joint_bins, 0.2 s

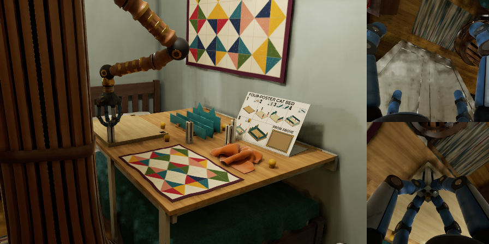R joints 88 53 -146 122 27 -76 42, 317 -241 132, 0 0 -100, 93 36 0, 23, tips 0 -21 177, 21 0 177, 0 22 177, -22 0 177. L joints -42 47 83 94 -47 -98 43, 664 327 290, 0 0 -100, 0 -100 0, 195, tips 0 110 179, 110 0 179, 0 -110 179, -110 0 179. Torso joints 682. Base. Camera -1393 -290 645, 94 -20 -29, -20 -98 2

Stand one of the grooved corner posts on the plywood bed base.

128 128 128 127 128 129 128 12 128 115 136 147 128 142 128 146 142 110 128 142 128 128 128 128 128 128 128 255 128 128 128 128 128 128 128 128 128 128 128 128 128 128 128 128
